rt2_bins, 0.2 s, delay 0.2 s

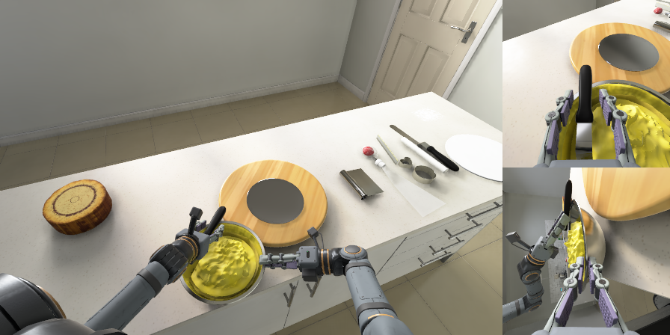R 451 134 976, -26 92 -30, 9 -29 -95, 7. L 470 322 998, 80 9 -59, 11 -99 0, 46. Camera 128 35 1676, 65 29 -70, 41 -91 0

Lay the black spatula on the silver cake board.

0 128 128 128 128 128 128 255 124 128 142 127 139 128 143
